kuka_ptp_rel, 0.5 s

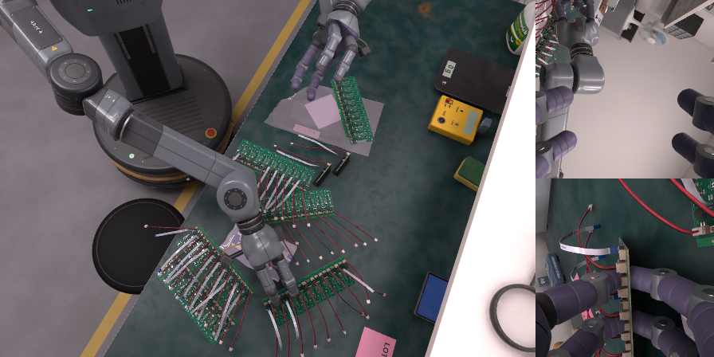R joints 82 -16 -107 32 47 -41 -110, 946 191 37, 80 13 -58, -58 -7 -81, 0, tips 22 -7 175, 22 9 175, -22 10 174, -22 -6 174. L joints 65 118 -83 126 25 37 -94, 570 390 276, 76 -65 -3, 30 31 90, 90, tips 22 55 176, 22 -55 176, -22 -54 176, -22 55 176. Torso joints 440. Camera 1043 114 1006, -36 13 -92, 32 95 1

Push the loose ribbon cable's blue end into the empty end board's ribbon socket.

R: PTP_REL {A1 -0.01, A2 -0.18, A3 0.16, A4 -0.39, A5 0.83, A6 -0.13, A7 -1.10}
L: GRIP(90.6)
